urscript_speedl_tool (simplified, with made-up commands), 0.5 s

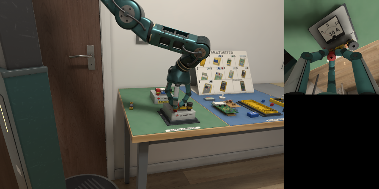R 151 268 639, 0 100 1, 68 0 -73, 22, tips 0 -19 153, 17 10 152, -17 10 153. Base. Camera 352, 1 34 94, 100 -3 0

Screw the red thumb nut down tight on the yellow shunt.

speedl(in_tool([-0.001, 0.001, 0.000, -0.02, -0.01, 1.84]), a=5)
rq_move(247)
set_thumb([0.000, 0.021, -0.009])
set_index([-0.022, -0.012, -0.013])
set_middle([0.022, -0.012, -0.015])
set_base([0.000, 0.000, 0.000])
